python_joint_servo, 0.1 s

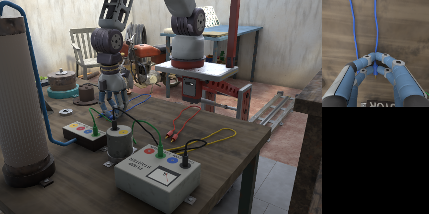R joints -4 42 108 0 33 -93, 801 36 15, -5 -1 -100, -13 99 0, 0, tips 18 -4 146, 18 5 147, -18 10 145, -18 -11 146. Torso joints 421. Camera 1405 703 395, -73 -57 -38, -61 80 -1
arm.servo_j([-0.070, 0.731, 1.880, -0.004, 0.578, -1.631])
arm.gripper.move(0.000)
arm.move_thumb(0.018, -0.004, 0.146)
arm.move_index(0.018, 0.005, 0.147)
arm.move_middle(-0.018, 0.010, 0.145)
arm.move_ring(-0.018, -0.011, 0.146)
torso.move(0.421)

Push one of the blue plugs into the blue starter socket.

arm.servo_j([-0.070, 0.732, 1.879, -0.005, 0.582, -1.631])
arm.move_thumb(0.018, 0.029, 0.121)
arm.move_index(0.018, -0.042, 0.106)
arm.move_middle(-0.018, -0.033, 0.112)
arm.move_ring(-0.018, 0.034, 0.112)
